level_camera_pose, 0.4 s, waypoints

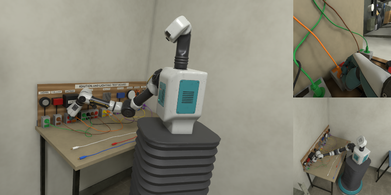R -472 508 1297, -29 71 64, -45 49 -74, 0, tips 18 51 95, 19 53 106, 7 45 62, -10 43 56, -22 41 51. Base. Camera 555, 3 22 97, 99 -12 0
R382627574471571564455549426000t500500500i500500500m500500500r500500500l500500500 B500500500

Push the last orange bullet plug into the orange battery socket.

R382627576472571565454549426000t503506502i505480486r499499501
